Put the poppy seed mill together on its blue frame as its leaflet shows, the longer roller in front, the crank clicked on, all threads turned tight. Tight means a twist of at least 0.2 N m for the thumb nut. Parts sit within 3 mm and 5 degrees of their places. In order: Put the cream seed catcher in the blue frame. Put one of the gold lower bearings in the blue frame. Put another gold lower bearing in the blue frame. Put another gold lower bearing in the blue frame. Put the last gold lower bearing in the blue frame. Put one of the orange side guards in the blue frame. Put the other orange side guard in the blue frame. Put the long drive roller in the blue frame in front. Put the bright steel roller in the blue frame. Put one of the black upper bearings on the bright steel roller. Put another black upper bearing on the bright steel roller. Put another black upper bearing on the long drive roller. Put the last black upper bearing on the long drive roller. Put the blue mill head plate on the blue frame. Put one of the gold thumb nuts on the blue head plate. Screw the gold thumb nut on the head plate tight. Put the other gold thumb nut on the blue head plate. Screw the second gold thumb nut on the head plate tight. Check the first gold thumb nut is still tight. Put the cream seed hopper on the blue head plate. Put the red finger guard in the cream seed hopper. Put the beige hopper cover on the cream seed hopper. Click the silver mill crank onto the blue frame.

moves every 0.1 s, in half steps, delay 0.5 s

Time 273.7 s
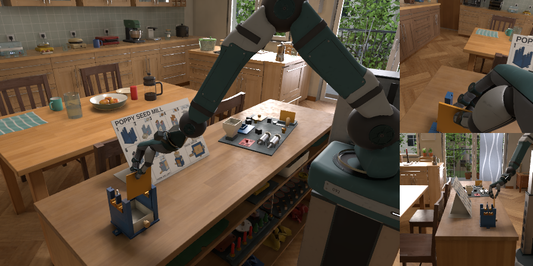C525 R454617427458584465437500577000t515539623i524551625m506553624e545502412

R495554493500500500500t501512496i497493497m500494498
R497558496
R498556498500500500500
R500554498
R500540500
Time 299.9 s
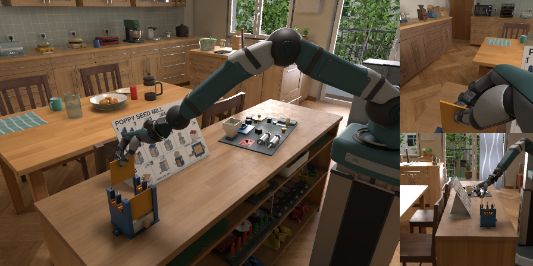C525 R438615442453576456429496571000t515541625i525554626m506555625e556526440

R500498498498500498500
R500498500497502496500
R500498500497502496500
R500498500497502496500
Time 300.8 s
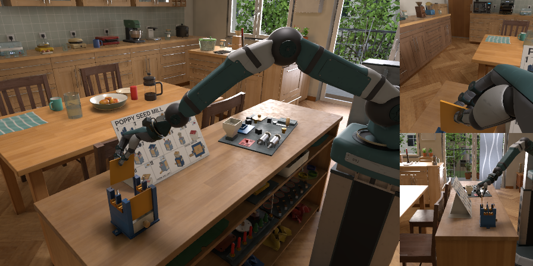C525 R438614442454577456430499571000t515541625i525554626m506555625e557526440

hold
R500504500500500500500
hold
R500502500
R500502500i497491496
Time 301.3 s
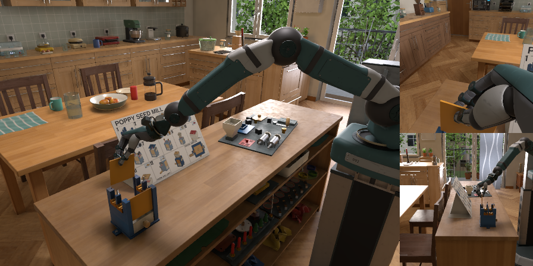C525 R438614442454577455430501572000t515541625i525554626m506555625e557526440

hold
hold
R500496500
R500494500
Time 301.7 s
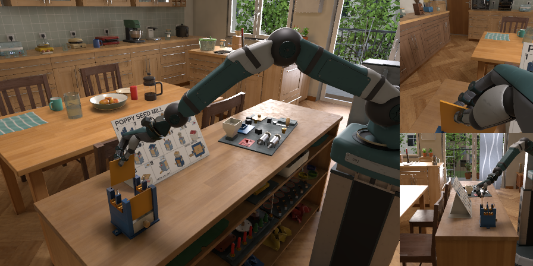C525 R438614442454577455431501572000t515541625i525554626m506555625e556526440

hold
R500498500
hold
R500500502
R500502500
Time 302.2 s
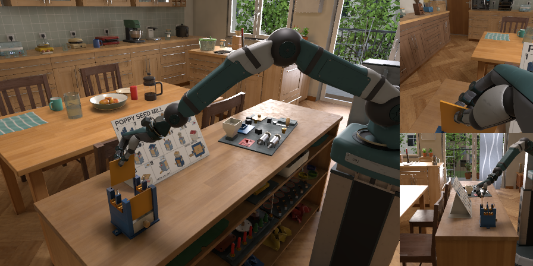C525 R438614442454577455431501572000t515541625i524554625m506555625e556526440

R500504500
R500504500
hold
R500502500
hold
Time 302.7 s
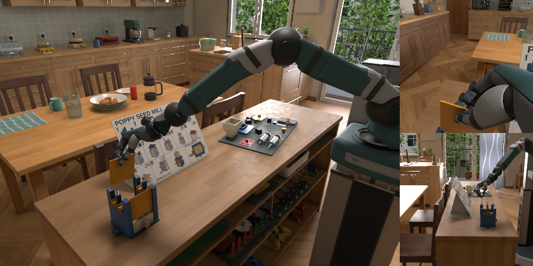C525 R438614442454577455431501572000t514541625i524554625m506555625e556526440

hold
R502498500
R502494500
hold
hold
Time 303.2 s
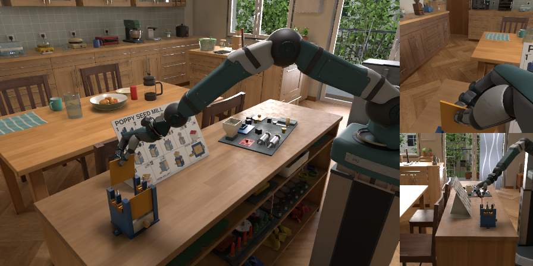C525 R438615442454577455431501572000t515541625i524554625m506555625e556526440

R500500498
hold
R500502500
R500504500t503515494
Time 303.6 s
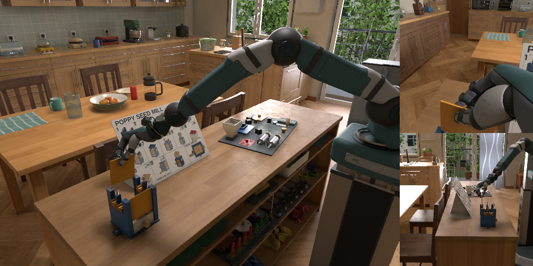C525 R438614442454577455431501572000t514541625i524554625m506555625e556526440

R500504500
R500502500
hold
R500500500
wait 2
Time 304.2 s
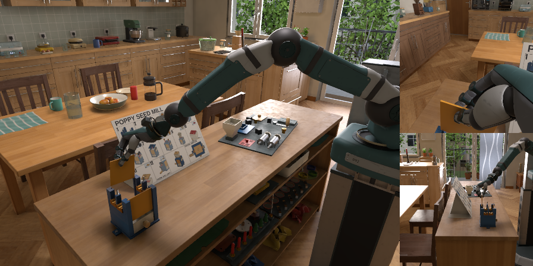C525 R438615442454577455431501572000t515541625i524554625m506555625e556526440

R498500502501500494500
R496502503499500490500
R496506501501500492500
R498508500
R500506500500500500500
R500504500
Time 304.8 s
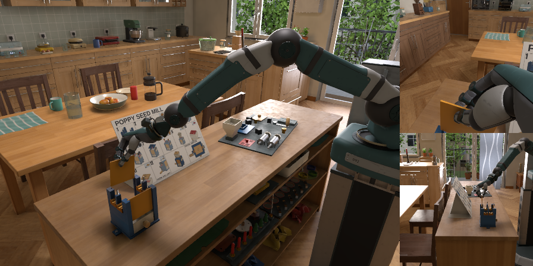C525 R438615442455577455431502572000t515541625i524554625m506555625e556526440

hold
R500502500
R500502500
hold
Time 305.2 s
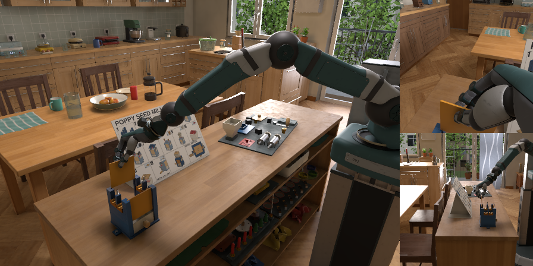C525 R437616442459579455431505572000t515541625i524553625m506555625e555528440

hold
hold
R501520496
R499542492
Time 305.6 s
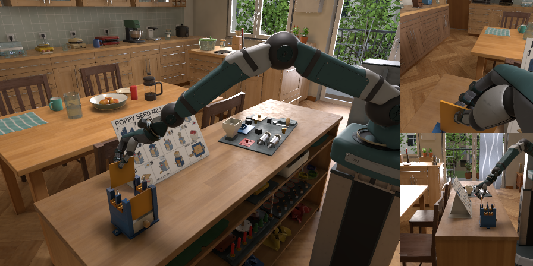C525 R437617442459579455431505572000t515541625i524553625m506555625e555529440

R497554492
R499558494500500500500
R501558496
R500554498
R500540498
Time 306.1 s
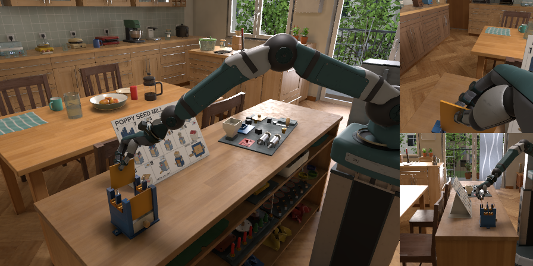C525 R437620441459579455431505572000t515541625i524553625m506555625e555530440

R500524500500500500500
R500510500
hold
hold
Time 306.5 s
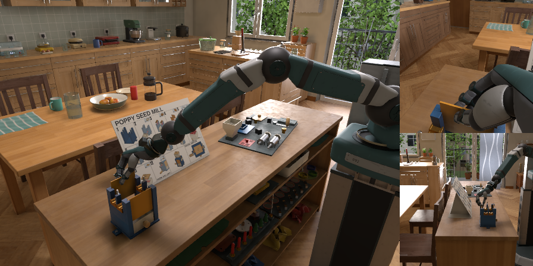C525 R437633440459579454430505571000t515541625i524553625m506554625e551538439

Rt501508497i499496498m500496498
Rt499500500i500500501m500499500
Rt500498500i500502500m500502500
Rt500496500i500504500m500504500
Rt500492499i501510500m500508500
Ri500507500
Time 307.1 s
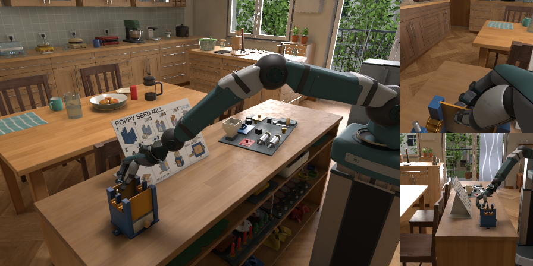C525 R437637440459579454430505571000t515541625i524553625m506554625e550542439

Rt501496500i500503500m500503500
hold
R500486500m501499500
R500460500
R500440500
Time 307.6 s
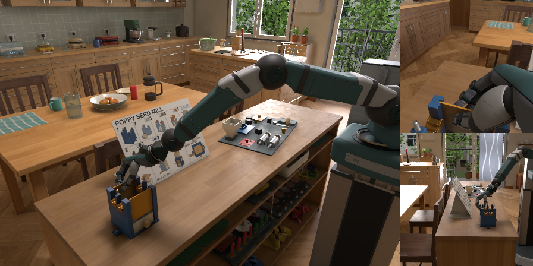C525 R437637440459579454430505571008t514536625i524558625m506559625e550542439

R502438500
R500454500
R500478498
hold
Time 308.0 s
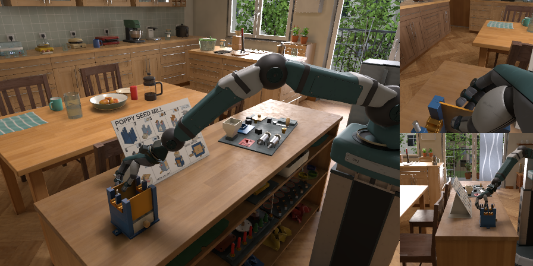C525 R437636440459579454430505571015t515532624i524561625m506562625e550541439

hold
hold
R501498492512488502500
R502494482526476501500
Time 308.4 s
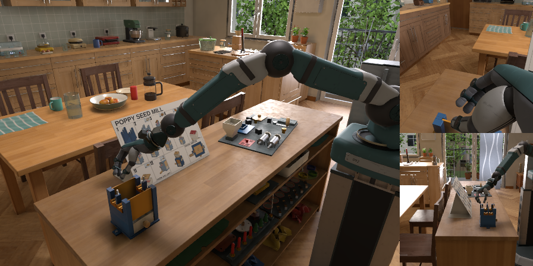C525 R437624440459579454430505572015t515532625i524561625m507562625e553533439

R504490470538464503500
R505488462548454504500
R505488458554450505500
R508490455556450505500
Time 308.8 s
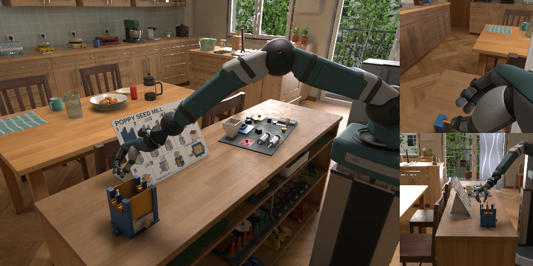C525 R437624440459579455429504571015t515532625i524561625m507562625e553533439

R508490455558448508500
R508490455557450510500
R510492455557450510500
R512492453559450510500
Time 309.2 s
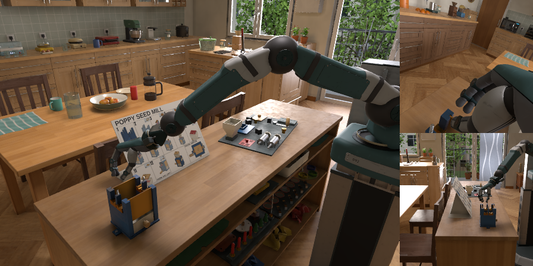C525 R438622434468590471412484545015t515532625i524561625m507562625e554531437

R512494455559452510500
R512494455559452512500
R514494455561452512500
R514494455561454514500
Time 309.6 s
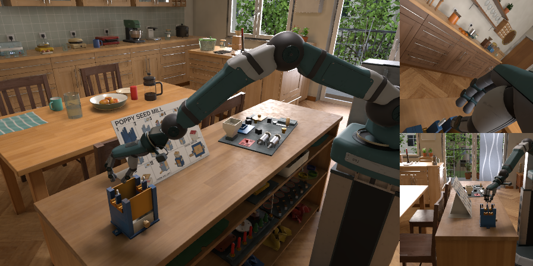C525 R440620426469595500405469497015t515532625i524561625m507562625e555528432

R511496461556458515500
R511498465553462515500
R510498473541472511500
R507498481529480508500
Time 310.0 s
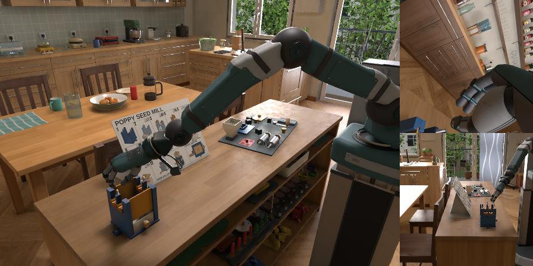C525 R442618417455585529418474450015t515532625i524561625m507562625e557525427

R503500490516490504500
hold
hold
hold
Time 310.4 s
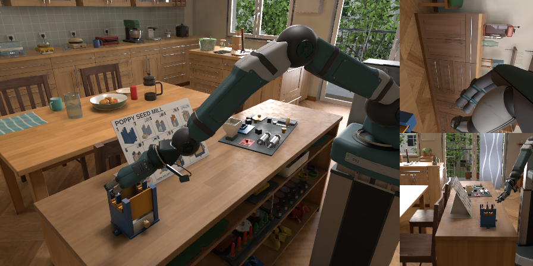C525 R444616409436563543440494420015t515532625i524561625m507562625e558523422

Rt500499500i500502501m500499500
Rt499490502i499513503m499493494
Rt500475502i497528502m498482476
Rt500464499i494536498m499483460
Rt501467497i495530496m500491463
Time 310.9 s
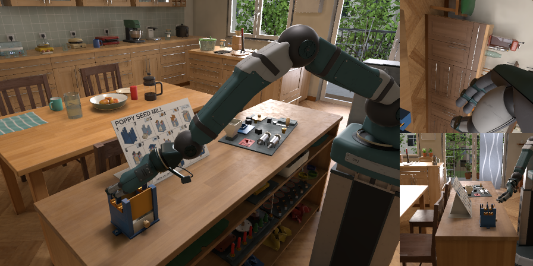C525 R444616408431557545445500416015t515532625i524561625m507562625e559523420

Ri494517496m501501476
Rm501501489
Rt500497499
hold
Rm500500499 B499500500
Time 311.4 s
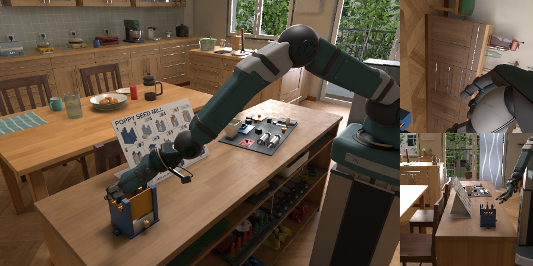C525 R444616408431557545445500416043t515509627i521589628m505543600e559523420

B496500500
B491500500
B485500500
B479500500
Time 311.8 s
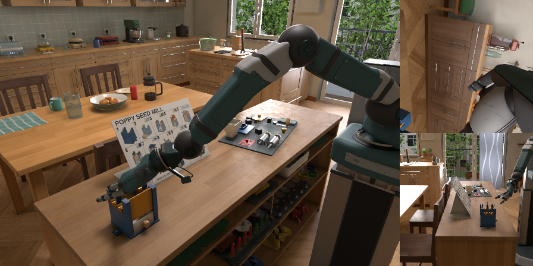C525 R444616408431557545445500416071t516488623i515605624m506543575e559523420

B474500500
B470500500
B466500500
B461500500
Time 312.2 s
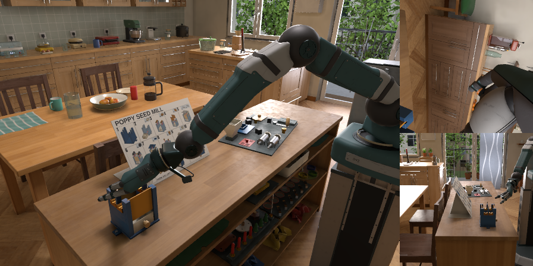C525 R446616409432557545445500416071t515488623i515605624m506543574e560523422

B456500500
B452500500
B448500500
B445500500
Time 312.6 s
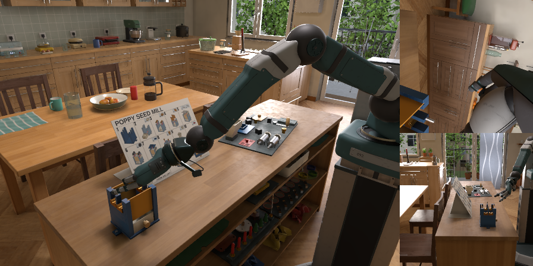C525 R453616417431557545445500416071t515488623i515605624m506543574e567523430

B442500500
B438500500
B436500500
B433500500
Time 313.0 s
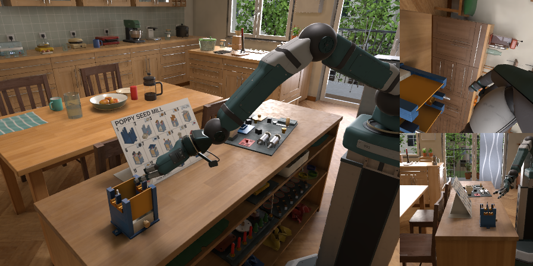C525 R466616431431557545445500416071t515488623i515605624m506543574e580523444

B431500501
B429500501
B428500500
B428500500
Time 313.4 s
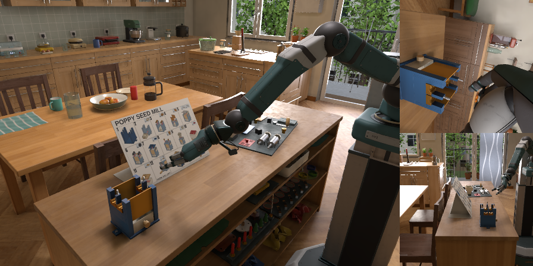C525 R483616450431557545445500416071t515488623i515605624m506543574e597523463

B427500500
B426500500
B426500500
B427500500
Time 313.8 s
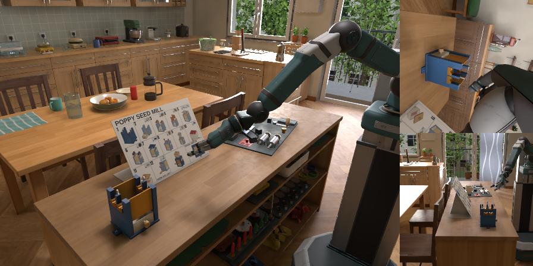C525 R504616472431557545445500416071t515488623i515605624m506543574e618523485

B428500500
B429500500
B430500500
B432500500
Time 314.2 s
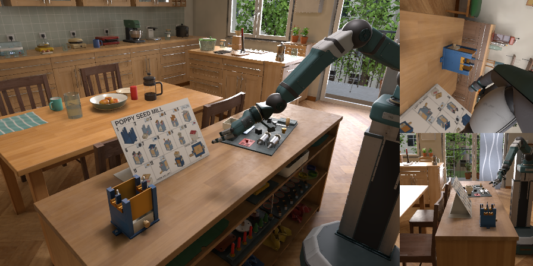C525 R526616496431557545445500416071t515488623i515605624m506543574e640523509

B435500500
B438500500
B441500501
B444500501
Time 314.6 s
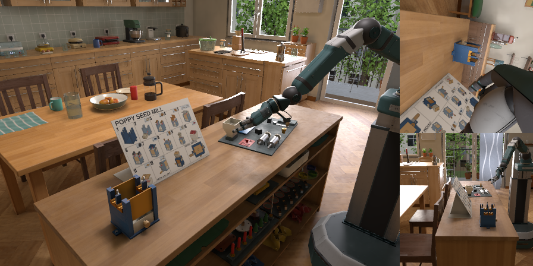C525 R547616520431557545445500416071t515488623i515605624m506543574e661523532

B447500500
B450500500
B454500500
B459500500
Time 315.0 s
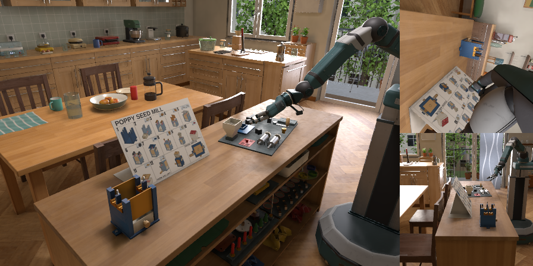C525 R567616541431557545445500416071t515488623i515605624m506543574e681523554

B464500500
B469500500
B473500500
B478500500
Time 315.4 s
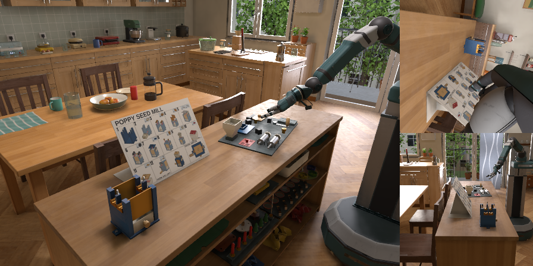C525 R583616558431557545445500416071t515488623i515605624m506543574e697523571

B483500500
B488500500
B493500500
hold
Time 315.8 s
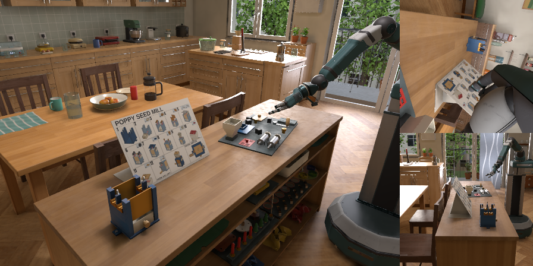C525 R594616570431557545445500416071t515488623i515605624m506543574e708523583

hold
hold
hold
hold
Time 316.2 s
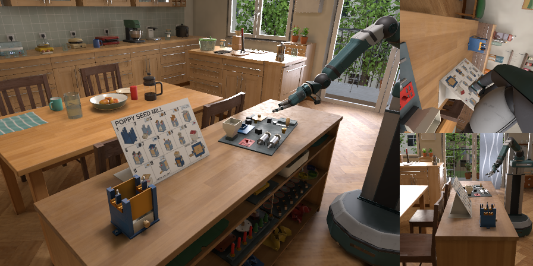C525 R599616576431557545445500416071t515488623i515605624m506543574e713523589

hold
R500522500t500507501i500495501
R500546500
R500568500t500504501
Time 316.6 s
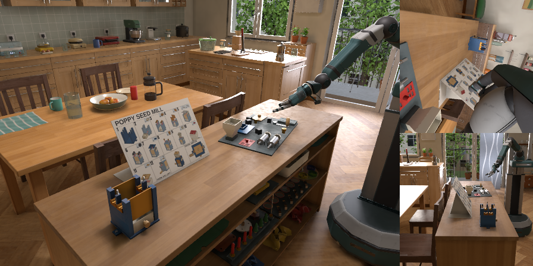C525 R600616577431557545445500416071t515488623i515605624m506543574e714523589

R500582498t500510502i500494501m500500499
R500584498t500501500i500502499m500501500
R500578498t500509501i500498500m500500499
R500562498t500519501i500488501m500500497
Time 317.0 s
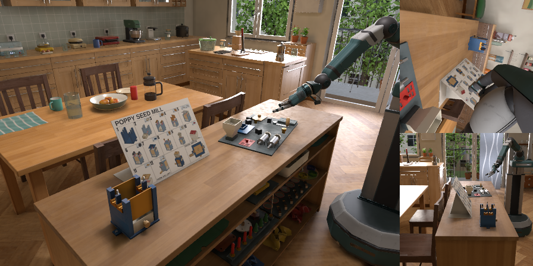C525 R600618577431557545445500416069t515490623i515603625m506543574e713524589

R500544498t501529500i501478501
R502522498t500490499i500513497m500500502
Rm500500502
Ri499523496m500500502
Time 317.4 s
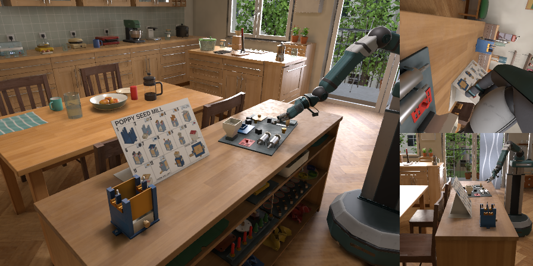C525 R599634577431557545445500416054t516499625i515591628m506544574e708536588

R500500500m500500501
R498504500500500498500
R497524494499500496500
R494544487497500496500
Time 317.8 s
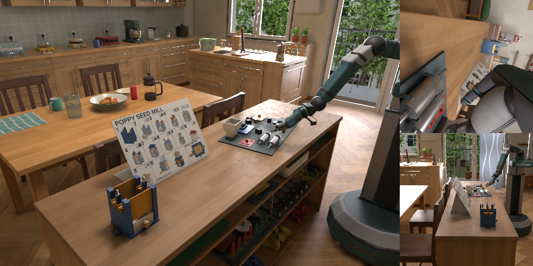C525 R599645577431557545445500416028t516516626i516575629m506543572e706544588

R495552489
R497550494498500498500
R501540496
R500530498
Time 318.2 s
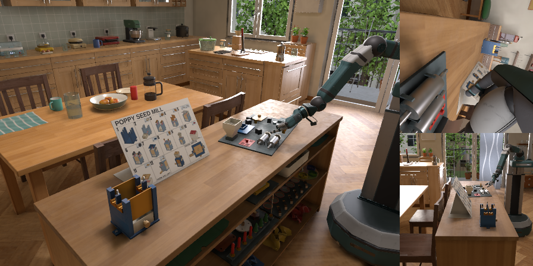C525 R599645576432558545445500416058t515496625i515594627m506543574e706544588

R500516498
hold
Rt500510502i500497501m500500499
Rt501524502i501483502m500500497
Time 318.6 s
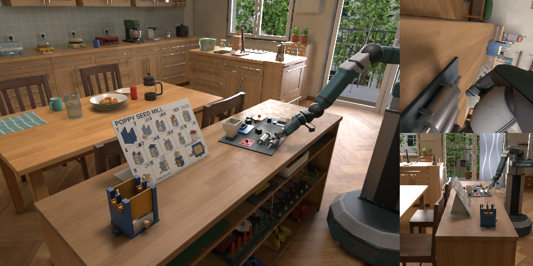C525 R598656575433560544445500416058t515495625i515594627m506543574e704554587

Rt502535500i502470501
Rt502527499i502476500m500500497
R500498500t502524499i502480500m500500497
R498486502t501523499i501482500m500500497
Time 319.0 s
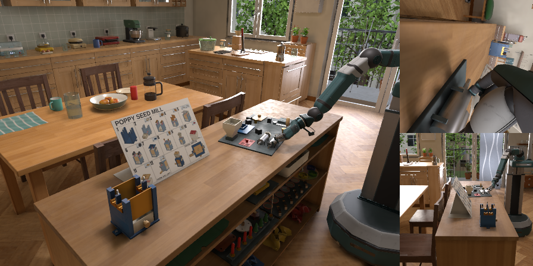C525 R599659574433560544445500416059t515495625i515594627m506543574e704557587

R500470502t501522499i501483500m500500497
R500460500t500520499m500500497
R502458500t499518500m500500497
R500474502t498518500m500500497
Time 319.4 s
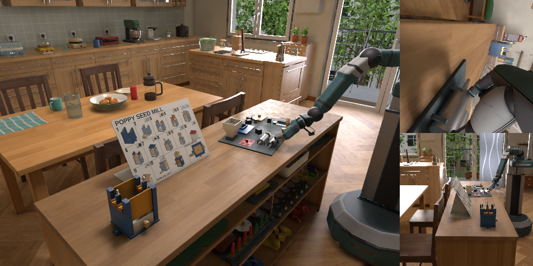C525 R599659574433560544445500416046t514504626i515588628m506544571e704557587

Rt497518500i500483501m500500497
Rt497520499i501482500m500501498
hold
hold
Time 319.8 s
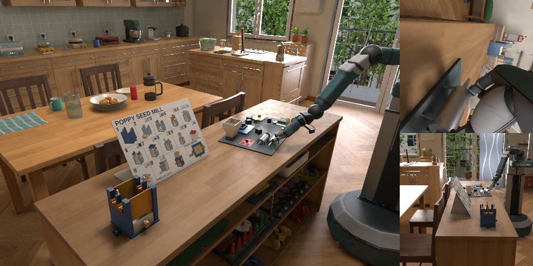C525 R598655574433561544445500416046t517506626i516589628m506544567e704553587

hold
R502496502
R504496503
hold
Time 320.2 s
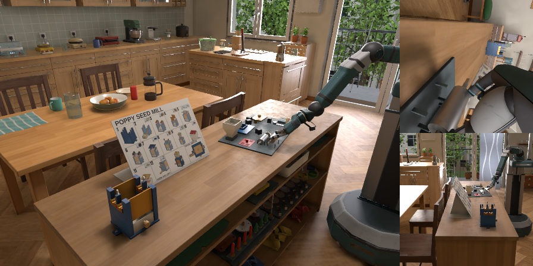C525 R598652574434561544445500416045t517506626i516588628m506544564e704551587

hold
hold
hold
hold
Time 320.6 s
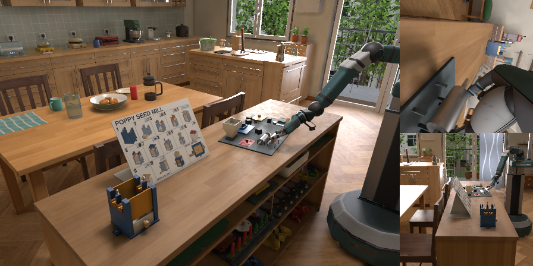C525 R598652574434561544445500416046t517506626i517589628m506545563e704551587

hold
hold
hold
hold
Rt496519499m500501499
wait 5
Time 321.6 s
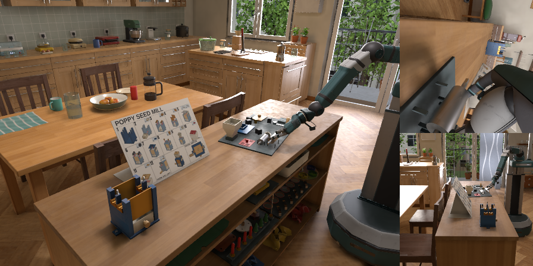C525 R599652574434561544445500416046t517506626i517589628m506545563e704551587

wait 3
R502468500
R502436500
R500402502
R500384502
R494368503498502498500
